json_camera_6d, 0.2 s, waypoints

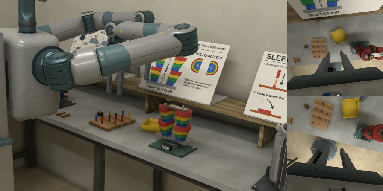R -123 -20 1686, -5 96 29, 85 19 -49, 43. L -7 -87 1813, -4 96 29, 81 20 -55, 42. Base. Camera 707, 5 -96 -29
{"right": {"position": [-0.123, -0.020, 1.686], "rotation": [0.526, -0.219, 0.822, 0.849, 0.191, -0.493], "gripper": 0.043}, "left": {"position": [-0.007, -0.087, 1.813], "rotation": [0.588, -0.213, 0.780, 0.808, 0.200, -0.554], "gripper": 0.042}, "base": [0.000, 0.000, 0.000]}

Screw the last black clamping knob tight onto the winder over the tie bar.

{"right": {"position": [-0.145, -0.003, 1.764], "rotation": [0.526, -0.224, 0.820, 0.849, 0.190, -0.493], "gripper": 0.043}, "left": {"position": [-0.057, -0.110, 1.879], "rotation": [0.585, -0.210, 0.783, 0.810, 0.206, -0.550], "gripper": 0.042}, "base": [0.000, 0.001, -0.001]}
